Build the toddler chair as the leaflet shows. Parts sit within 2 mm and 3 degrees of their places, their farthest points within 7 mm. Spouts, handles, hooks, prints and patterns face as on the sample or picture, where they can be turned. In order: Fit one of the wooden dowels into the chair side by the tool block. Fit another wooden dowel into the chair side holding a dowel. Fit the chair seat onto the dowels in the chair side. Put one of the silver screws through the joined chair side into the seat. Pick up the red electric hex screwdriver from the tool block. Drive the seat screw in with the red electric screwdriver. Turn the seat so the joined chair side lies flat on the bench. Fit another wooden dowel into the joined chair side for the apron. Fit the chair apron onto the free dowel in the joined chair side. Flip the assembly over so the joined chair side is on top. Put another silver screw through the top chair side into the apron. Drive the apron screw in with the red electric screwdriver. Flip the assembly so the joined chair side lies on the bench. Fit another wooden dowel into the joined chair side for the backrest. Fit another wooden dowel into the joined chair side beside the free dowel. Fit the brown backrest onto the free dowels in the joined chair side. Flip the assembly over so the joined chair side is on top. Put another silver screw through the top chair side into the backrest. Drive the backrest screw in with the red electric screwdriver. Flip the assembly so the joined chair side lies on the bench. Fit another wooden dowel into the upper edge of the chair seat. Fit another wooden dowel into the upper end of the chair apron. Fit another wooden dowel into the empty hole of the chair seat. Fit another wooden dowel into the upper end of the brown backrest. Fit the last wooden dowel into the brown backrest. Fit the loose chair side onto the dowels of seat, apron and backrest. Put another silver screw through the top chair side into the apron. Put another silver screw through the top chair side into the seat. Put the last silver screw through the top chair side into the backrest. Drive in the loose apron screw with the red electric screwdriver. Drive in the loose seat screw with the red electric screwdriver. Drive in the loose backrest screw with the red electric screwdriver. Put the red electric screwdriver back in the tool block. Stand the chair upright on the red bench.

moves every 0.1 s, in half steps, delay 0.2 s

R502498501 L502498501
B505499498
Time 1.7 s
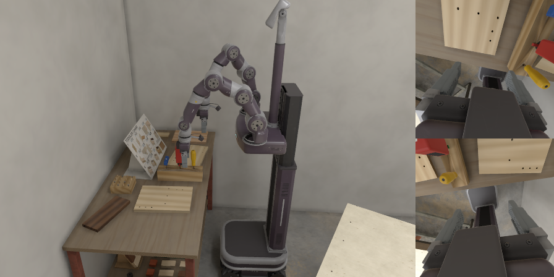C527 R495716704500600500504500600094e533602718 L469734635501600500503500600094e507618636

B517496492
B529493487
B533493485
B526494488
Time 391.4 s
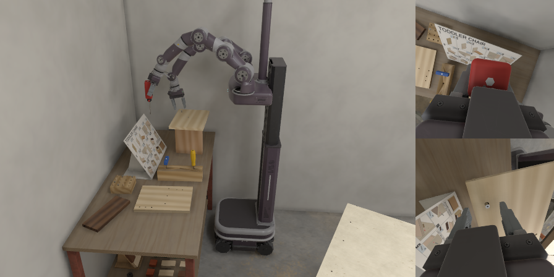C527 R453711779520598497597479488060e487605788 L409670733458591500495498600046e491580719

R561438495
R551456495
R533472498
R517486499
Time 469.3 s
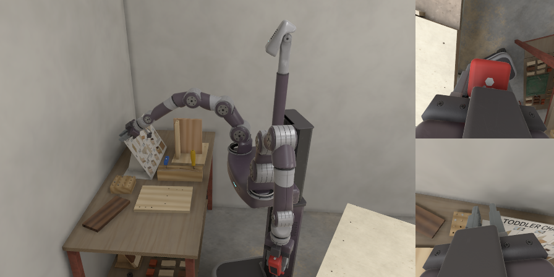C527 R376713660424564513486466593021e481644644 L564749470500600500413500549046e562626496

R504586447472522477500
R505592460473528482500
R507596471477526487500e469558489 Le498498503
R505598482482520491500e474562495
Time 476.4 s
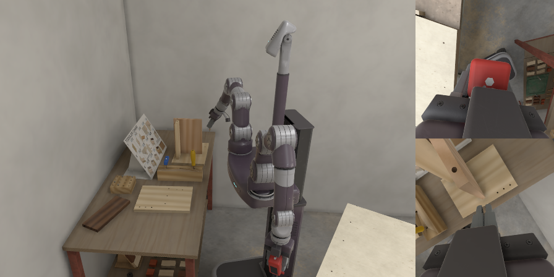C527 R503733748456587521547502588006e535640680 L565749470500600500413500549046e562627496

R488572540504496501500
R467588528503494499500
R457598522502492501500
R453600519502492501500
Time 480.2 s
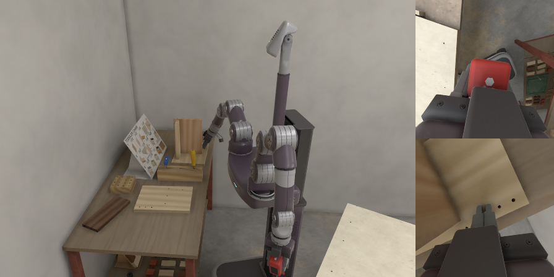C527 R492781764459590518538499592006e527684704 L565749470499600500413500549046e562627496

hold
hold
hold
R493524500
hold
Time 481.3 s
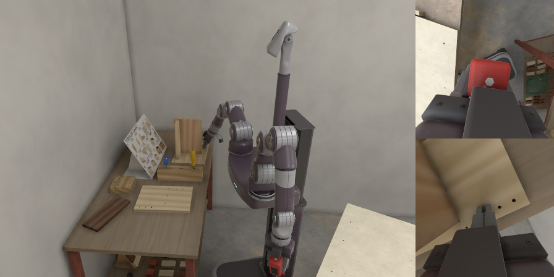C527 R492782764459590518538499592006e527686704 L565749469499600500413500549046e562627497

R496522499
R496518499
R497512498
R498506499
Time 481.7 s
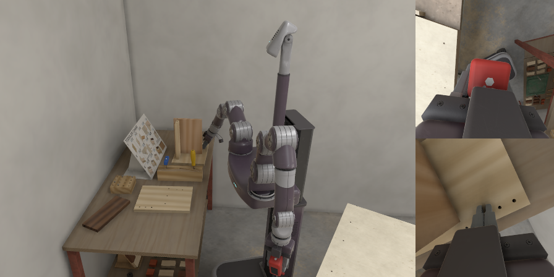C527 R492782764459590518538499592006e527686704 L565749470499600500413500549046e562627497

R499502497
R501500498
hold
hold
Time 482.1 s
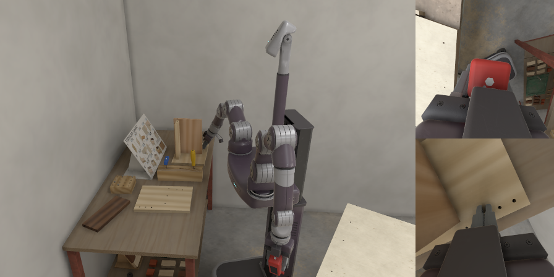C527 R492782764459590517538499592006e527685704 L565749470500600499413500549046e562627497

R499498497498500499516
hold
hold
R500498500
hold
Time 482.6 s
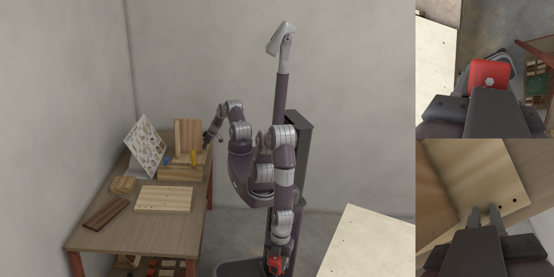C527 R492782764460590517538500592022e527685704 L565749470500600499413500549046e562627497

hold
R500494500
R501486498
R503472499
R509458501
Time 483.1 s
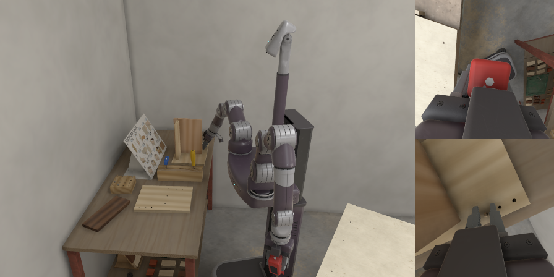C527 R492781764460590517538500592022e527684704 L565749470500600499413500549046e562627497

R524442504
R539432507
R550434507
R555444508
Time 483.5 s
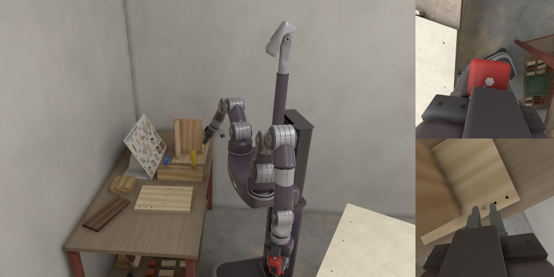C527 R494773765460590517538500592022e529677703 L565749470500600499413500549046e562627497

R543460507
R527476506
R513488502
R503496499
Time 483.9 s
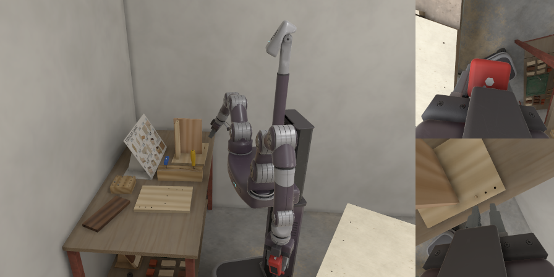C527 R505761766459590517538500592022e535668702 L565749470500600500413500549046e562627497

hold
hold
hold
R498510499e499510497 L500508500e501508496
R498526499e500524500 L498524499e502524494
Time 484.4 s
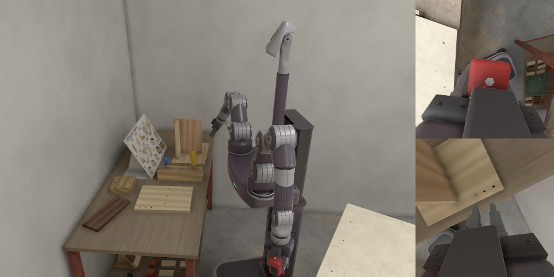C527 R507759767460590517538500592022e536667702 L565749470500600500413500549046e562627496

R501540498e501536503 L498540499e501536491
R500538500e502536501 L498538499e502536494
R500528500e500530500 L501528498e500528500
R498526499e500526500 L501524498e501526503
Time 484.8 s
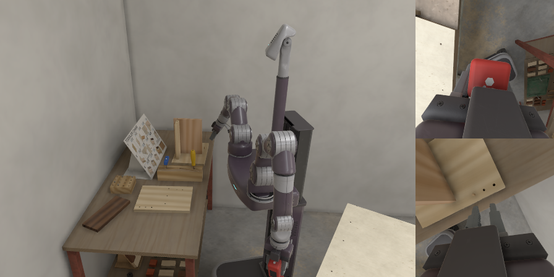C527 R507765767460590516538500592022e536672702 L565755470500600500413500549046e562632495

R500528500e500528500 L498524499e499526504
R500528500e501528498 L498526499e498526503
R500516500e501520496 L498516499e501522510
R498504499e501508496 Le499510512
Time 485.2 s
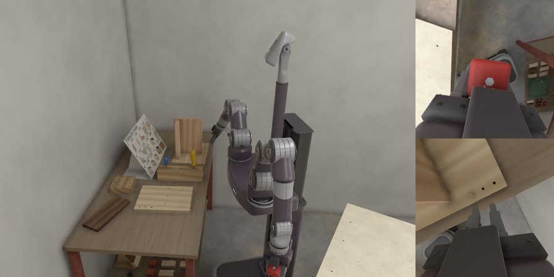C527 R507772767460590517538500592022e536679702 L565762470500600499413500549046e562638495

L500498500
hold
hold
R501498498
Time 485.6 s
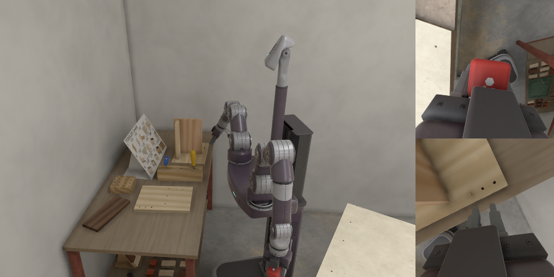C527 R506774767460590517538500592022e536681702 L565763470500600499413500549046e562641496

R505488496
R511476491
R518458481
R520440470500498500500
R511430454
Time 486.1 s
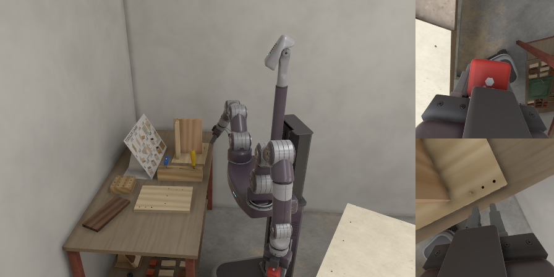C527 R508771766460590517538500592022e537679701 L565763470500600499413500549046e562641496

R498426441500498500500
R480430429500496500500
R464438421499494502500
R452446417499492502500
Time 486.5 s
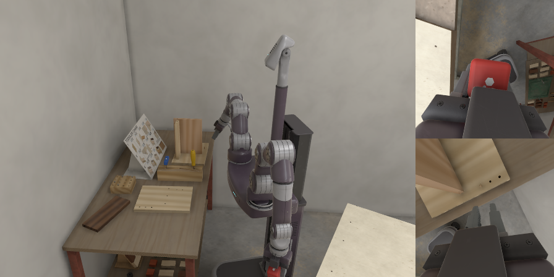C527 R510757757459590517538499593022e538664692 L565763470500600499413500549046e562641496

R445454416
R436464416497494501500
R427476418497492501500
R421488424499492502500
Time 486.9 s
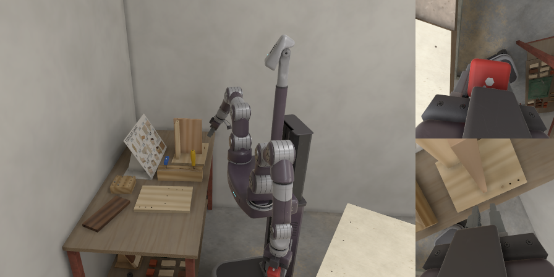C527 R503746741458589516534499594022e535651677 L565764470500600499413500549046e562641496

R416496425498492503500
R413498425498492503500
R413498425499492502500
R413498425499494502500
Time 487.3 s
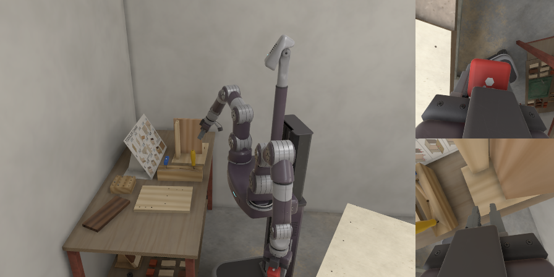C527 R485742722457589514529499596022e529646666 L565764470500600500413500549046e562641496

R411500424498494503500
R411500424498492503500
R413498425499492502500
R413498425499494502500
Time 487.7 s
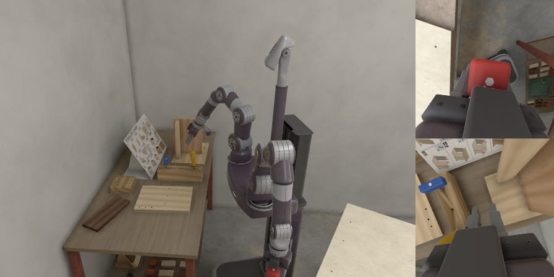C527 R466742706455589512525499597022e523644659 L565764470500600500413500549046e562641496

R413500425499494504500
R413500425499492504500
R413498425499492502500
R413498425499494502500
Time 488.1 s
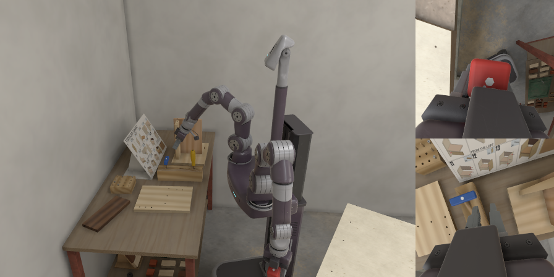C527 R447742690454588510520499598022e514643655 L565764470500600500413500549046e562641496

R413498425499494502500
R413498425501492503500
R413498425499492504500
R411502429499494504500
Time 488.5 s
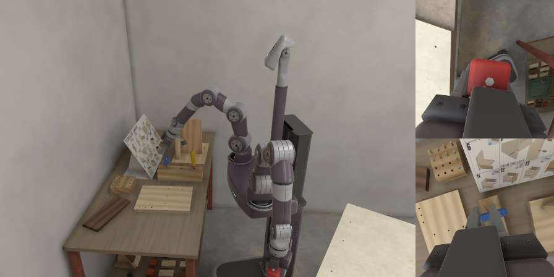C527 R431742676453588508516499599022e502644651 L565764470500600500413500549046e562641496

R410506433499494502500
R408514439499494502500
R405522444499494504500
R403526450499494504500
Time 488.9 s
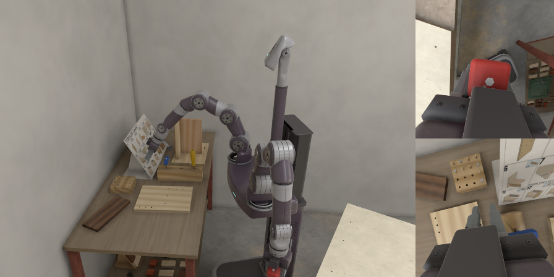C527 R410743659452588506511499599022e489648645 L564764470500600500413500549046e562641496

R403530457501494503500
R407538470
R414544481498496503500
R426546496
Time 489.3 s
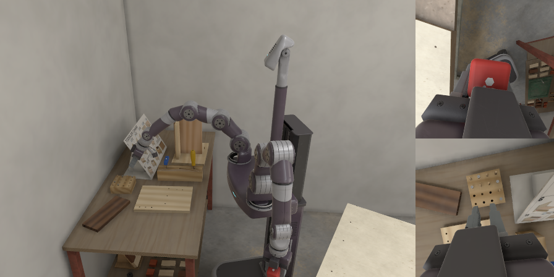C527 R389749648451587504506499600022e476662640 L564764470500600500413500549046e562641496

R442544507
R462534511501498503500
R478522512
R490510508
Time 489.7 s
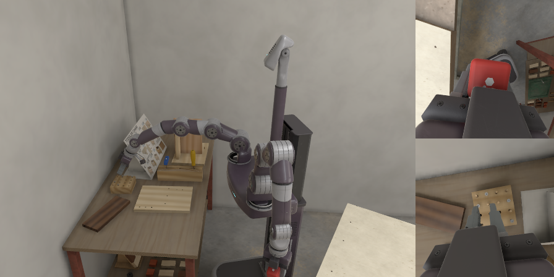C527 R372759647451587502505500600022e465684640 L564764470500600500413500549046e562641496

hold
hold
hold
hold
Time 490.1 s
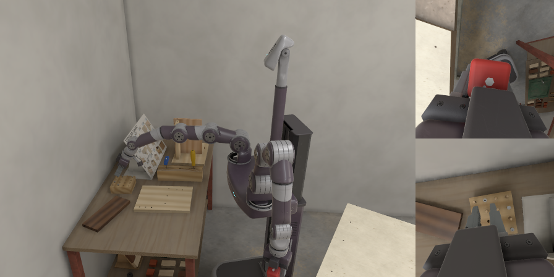C527 R369762648450587502504500600022e464692641 L564764470500600500413500549046e562641496

hold
R503498502
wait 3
R501506503
R501512503
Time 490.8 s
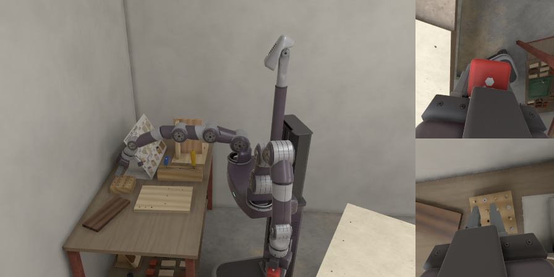C527 R369762648450587502504500600022e464691641 L564764470500600500413500549046e562641496

R499522502
R499530502499500502500
R500536500
R502536501
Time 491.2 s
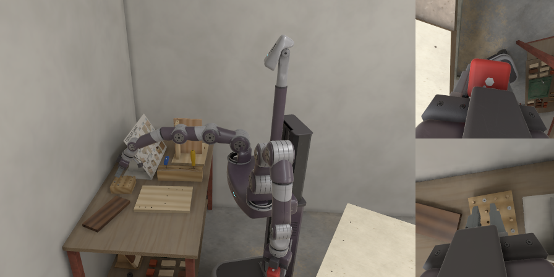C527 R369765648450587502504500600022e463694641 L564764470500600500413500549046e562641496

R502530501
R502520501
R502512501
R502506501
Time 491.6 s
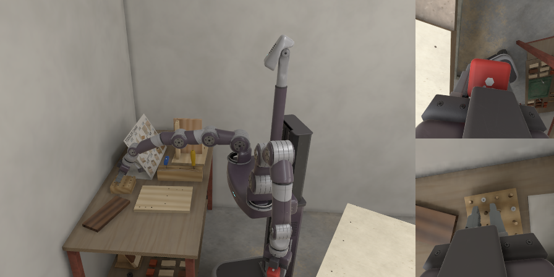C527 R369773648450586502504500600022e463701641 L564764470500600500413500549046e562641496

R502504501
hold
hold
hold
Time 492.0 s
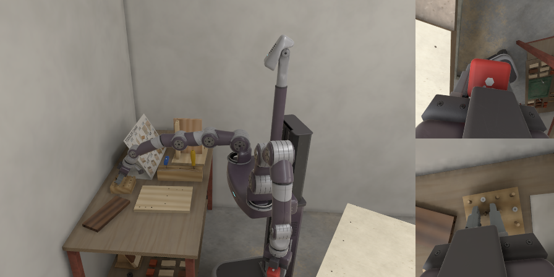C527 R368775648450586502504500600022e463703641 L564764470500600500413500549046e562641496

R502498501500500500478
hold
hold
hold
hold
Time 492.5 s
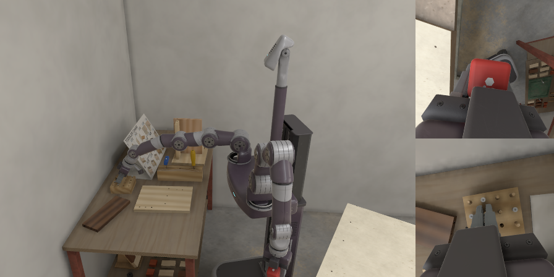C527 R368775648450586502504500600006e463704641 L564764470500600500413500549046e562641496

hold
R503492502
R503484502
R502466501
R502446501
R502424501
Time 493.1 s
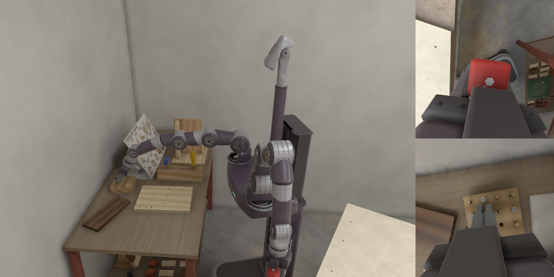C527 R369773648450586502504500600006e463702641 L564764470500600500413500549046e562641496

R503408502
R503396502
R506390506
R511392512498502499500
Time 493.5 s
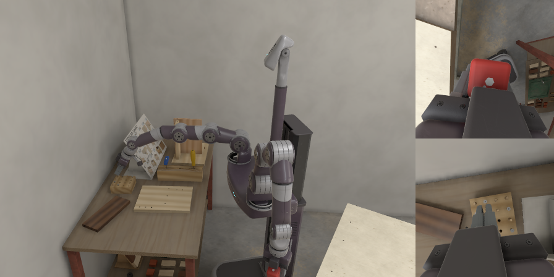C527 R368758648449586502504500600006e464690641 L564764470500600500413500549046e562641496

R519398522
R529406536499504497500
R538412547
R546418557498506499500
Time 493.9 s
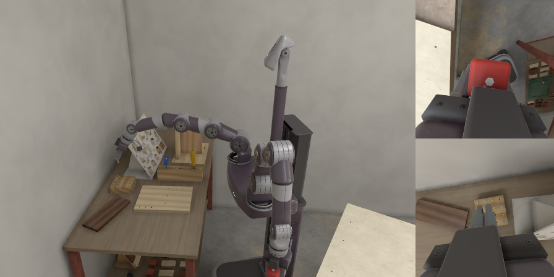C527 R370735651449586502505500600006e467675642 L564764470500600500413500549046e562641496

R552422563498508499500
R554424567499506497500
R555426565499506497500
R558434565499508497500
